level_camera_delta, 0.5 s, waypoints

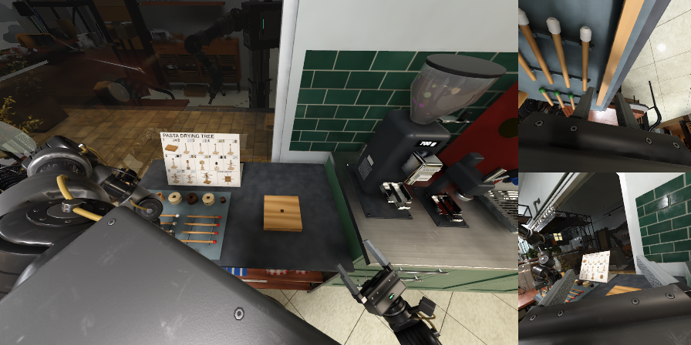R 267 517 145, -52 -24 82, 85 0 53, 110. L -478 737 243, -50 87 2, -4 0 -100, 38. Base. Camera 1609, 0 75 66, 100 0 0

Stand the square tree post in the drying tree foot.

R500500500 L501541500500500500500 B500500500
